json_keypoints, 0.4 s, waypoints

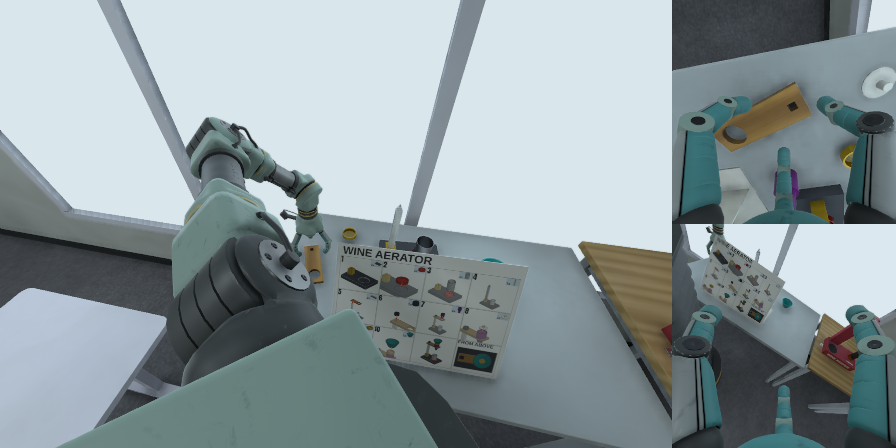R 361 -294 438, 39 82 -42, 89 -46 -5, 142, tips 0 -82 147, 71 41 147, -71 41 147. L 251 643 7, 0 0 -100, 31 95 0, 84, tips 0 50 147, 43 -25 147, -43 -25 147. Base. Head 63 44. Camera 60 74 688, 32 64 -70, 89 -45 0
{"right": {"points": [314.0, -392.1, 488.9, 289.3, -257.1, 442.6, 433.4, -331.0, 434.1], "thumb": [0.0, -81.8, 146.7], "index": [70.7, 40.8, 146.7], "middle": [-70.7, 40.8, 146.7]}, "left": {"points": [251.2, 643.0, 126.7, 267.6, 691.7, 6.6, 235.2, 593.3, 6.9], "thumb": [0.0, 49.9, 146.8], "index": [42.8, -25.0, 146.8], "middle": [-43.3, -25.0, 146.7]}, "base": [0.0, 0.0, 0.000], "head": [1.103, 0.769]}

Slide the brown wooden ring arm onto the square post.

{"right": {"points": [313.5, -392.4, 488.8, 288.8, -257.3, 442.7, 432.9, -331.2, 434.1]}, "left": {"points": [251.0, 642.7, 115.7, 267.6, 691.9, -4.3, 235.0, 593.3, -4.3], "thumb": [0.0, 50.1, 146.8], "index": [43.0, -25.2, 146.8], "middle": [-43.6, -25.1, 146.7]}, "base": [0.0, 0.1, 0.000]}
